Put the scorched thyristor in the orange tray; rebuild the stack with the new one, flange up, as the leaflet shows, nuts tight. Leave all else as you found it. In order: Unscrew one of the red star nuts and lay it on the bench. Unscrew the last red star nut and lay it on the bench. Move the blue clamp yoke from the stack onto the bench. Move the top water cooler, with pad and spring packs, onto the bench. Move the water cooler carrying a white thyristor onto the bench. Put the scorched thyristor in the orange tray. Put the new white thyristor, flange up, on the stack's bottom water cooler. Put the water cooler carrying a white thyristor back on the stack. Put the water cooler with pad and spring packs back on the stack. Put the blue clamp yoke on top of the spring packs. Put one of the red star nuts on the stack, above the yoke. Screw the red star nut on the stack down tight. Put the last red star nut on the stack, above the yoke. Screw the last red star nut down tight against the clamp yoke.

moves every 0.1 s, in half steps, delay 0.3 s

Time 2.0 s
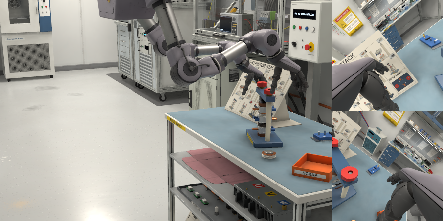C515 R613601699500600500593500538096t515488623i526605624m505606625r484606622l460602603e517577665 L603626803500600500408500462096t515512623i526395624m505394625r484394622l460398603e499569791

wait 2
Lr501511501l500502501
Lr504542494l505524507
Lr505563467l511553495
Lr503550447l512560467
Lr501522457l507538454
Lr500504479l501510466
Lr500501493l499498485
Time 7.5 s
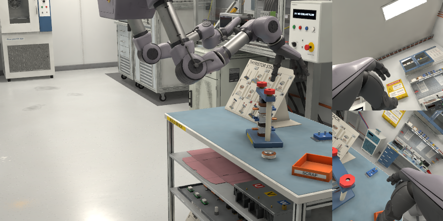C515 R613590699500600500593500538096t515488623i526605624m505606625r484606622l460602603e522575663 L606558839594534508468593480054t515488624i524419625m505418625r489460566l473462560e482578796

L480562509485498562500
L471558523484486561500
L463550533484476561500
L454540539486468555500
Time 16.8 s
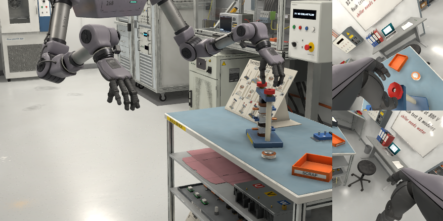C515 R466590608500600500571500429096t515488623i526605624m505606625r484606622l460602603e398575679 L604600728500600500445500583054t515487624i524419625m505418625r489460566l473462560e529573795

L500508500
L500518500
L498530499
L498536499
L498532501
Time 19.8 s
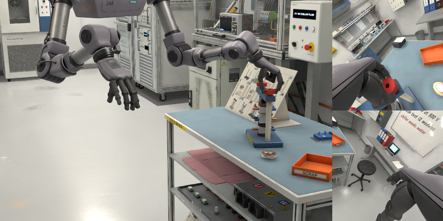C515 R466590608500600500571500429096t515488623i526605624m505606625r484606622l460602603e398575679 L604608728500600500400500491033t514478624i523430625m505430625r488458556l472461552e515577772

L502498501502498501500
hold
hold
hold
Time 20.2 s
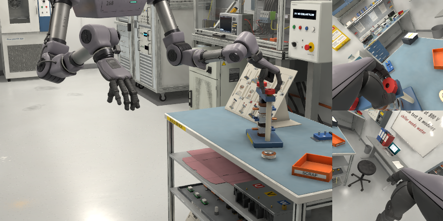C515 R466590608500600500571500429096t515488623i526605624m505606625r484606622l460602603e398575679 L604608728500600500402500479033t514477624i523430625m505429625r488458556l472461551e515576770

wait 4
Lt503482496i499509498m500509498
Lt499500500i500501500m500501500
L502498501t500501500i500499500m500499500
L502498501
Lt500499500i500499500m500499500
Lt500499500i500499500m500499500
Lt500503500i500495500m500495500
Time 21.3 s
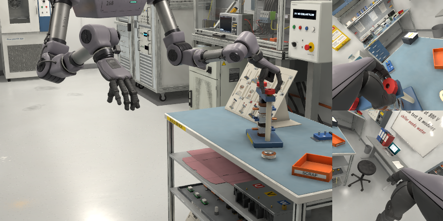C515 R466590608500600500571500429096t515488623i526605624m505606625r484606622l460602603e398575679 L604608728500600500402500479038t514481624i523428625m505428625r488458556l472461551e515576769

Lt501507499i501492500m500492500r500501505l500501504
Lt501508499m500493500r500502506
Lt501504500r500501507l500501505
Lr500501505l500501505
Lt500499501r500500504
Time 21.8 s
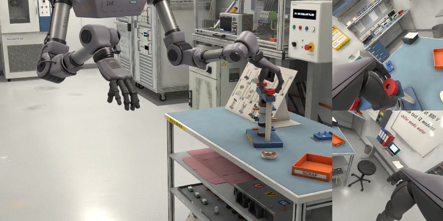C515 R466590608500600500571500429096t515488623i526605624m505606625r484606622l460602603e398575679 L605608728500600500402500479051t515487624i523421625m505421626r489459560l473462554e515576769

L514500493500502500500t500499500
L540500480500504500500t500499500
L559500480500506500500
L561498495500506500500
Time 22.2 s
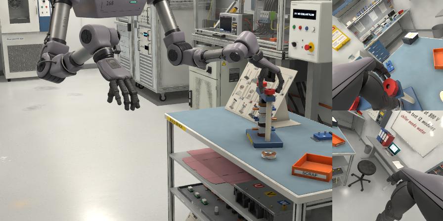C515 R466590608500600500571500429096t515488623i526605624m505606625r484606622l460602603e398575679 L605608728500600500402500479053t515488625i523420625m505420626r489460565l473462559e515576769

L548498521500506500500t499491500
L533498542501506498500t497489500
L507500553501506498500t493491500
L478504552500506500500t492498500
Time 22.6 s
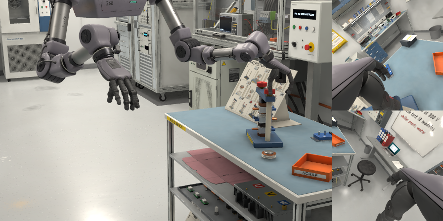C515 R466590608500600500571500429096t515488623i526605624m505606625r484606622l460602603e398575679 L617608725499600499401499483056t521491625i523420625m505420626r489460566l473462559e525571767

L458506533500508500500t493503500
L450504503500508500500t496507500
L456500478500506500500t499507500
L470502455499506502500t502508500
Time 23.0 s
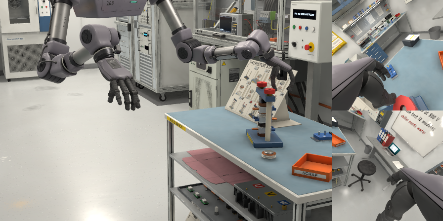C515 R467590608500600500571500430096t515488623i526605624m505606625r484606622l460602603e398575679 L616608734500600500401500486045t514480624i523420625m505420626r489460566l473462559e525573775

L493500447499506502500t505507500
L520498447500504500500
L529496462501502498500t511495501
L522496481499502498500t509489501
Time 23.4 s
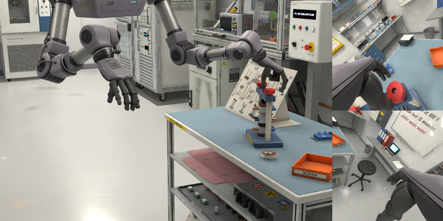C515 R466590609500600500571500429096t515488623i526605624m505606625r484606622l460602603e398575679 L608608728499600500400499492059t506493623i523420625m505420626r489460566l473462559e519575772

Lt505488500
L503500503500500500500t501488500
Lt499491500
Lt497494500
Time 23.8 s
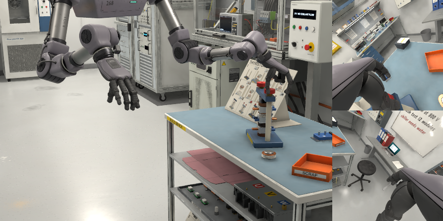C515 R466590608500600500571500429096t515488623i526605624m505606625r484606622l460602603e398575679 L612608723500600500400500494055t519490624i523420625m505420626r489460566l473462559e521573768

L511500505t497497500
L530500512500504500500t496499500
L539498527500506500500t495499500
L528498544500506500500t494500500
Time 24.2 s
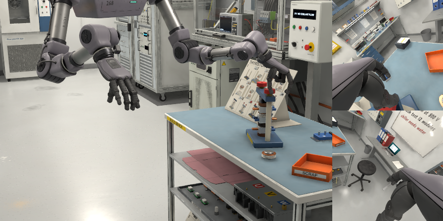C515 R466590608500600500571500429096t515488623i526605624m505606625r484606622l460602603e398575679 L613608723500600500400500494049t519483624i523420625m505420626r489460566l473462559e522572768

L499502549500506500500t493503500
L474504545500508500500t493505500
L457504524500508500500t495508500
L451504499500506500500t497509500
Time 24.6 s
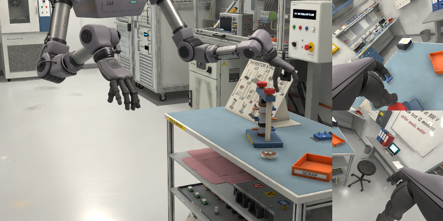C515 R467590608500600500571500429096t515488623i526605624m505606625r484606622l460602603e398575679 L618607730500600500400500497044t516479624i523420625m505420626r489460566l473462559e526572774

L460502473500506500500t501506500
L475500454500506500500t503506500
L498500446499506502500t506504500
L524498448499506502500t509498501
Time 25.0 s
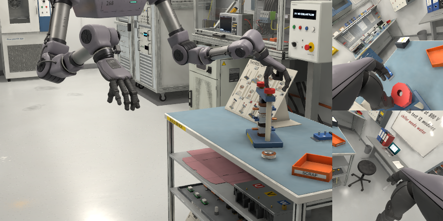C515 R466590608500600500571500429096t515488623i526605624m505606625r484606622l460602603e398575679 L610607732500600500400500503051t508486624i523420625m505420626r489460566l473462559e519576778

L545494470500504500500t509493501
L552496499499504498500t506488500
L545496526499506498500t501485500
L527498548501506498500t498486500
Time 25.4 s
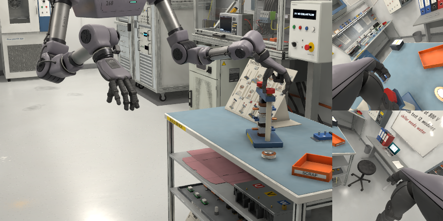C515 R466590608500600500571500429096t515488623i526605624m505606625r484606622l460602603e398575679 L612608722499600500400499507064t517498624i523420625m505420626r489460566l473462559e522573770

L500500554502506499500t495493500
L471506546502508501500t494500500
L455506521499508502500t492505500
L450506495499506502500t493510501
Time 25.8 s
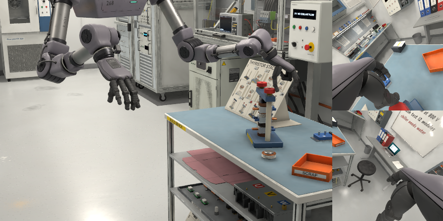C515 R467590608500600500571500429096t515488623i526605624m505606625r484606622l460602603e398575679 L618606729501600500401501510043t521478624i523420625m505420626r489460566l473462559e526573776

L455504467500506500500t496514501
L472504447500506500500t501514501
L499502442498506501500t505510501
L528498449498506499500t509501501
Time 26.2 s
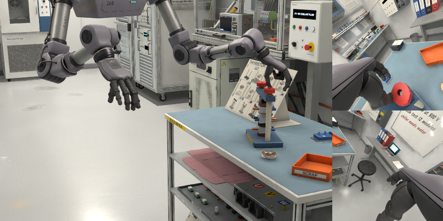C515 R467590609500600500571500430096t515488623i526605624m505606625r484606622l460602603e398575679 L610607731501600501401500515046t506481623i523420625m505420626r489460566l473462559e520576779

L546496473498506499500t510494501
L555496502t507488501
L545496532501504498500t502485500
L524498552502508499500t498486500
